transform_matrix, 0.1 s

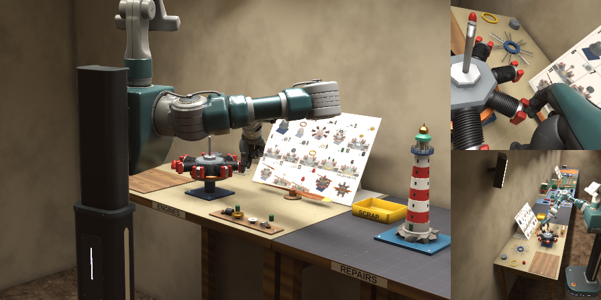R 497 -93 906, -4 12 -99, 94 34 0, 46, tips 15 16 125, 17 78 125, 5 77 125, -10 40 66, -22 39 59. Base. Camera -1355 -1103 1433, 84 49 -22, 51 -86 0
matrix: -0.340 0.939 -0.045 0.497 0.932 0.343 0.116 -0.093 0.124 -0.002 -0.992 0.906; gripper: 0.046; thumb: 0.015 0.016 0.125; index: 0.017 0.078 0.125; middle: 0.005 0.077 0.125; ring: -0.010 0.040 0.066; little: -0.022 0.039 0.059
base: 0.000 0.000 0.000

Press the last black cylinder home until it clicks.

matrix: -0.393 0.917 -0.064 0.495 0.909 0.398 0.120 -0.094 0.136 -0.011 -0.991 0.907; gripper: 0.044; index: 0.030 0.074 0.125; middle: 0.006 0.078 0.125; little: -0.021 0.039 0.059
base: 0.000 0.000 0.002
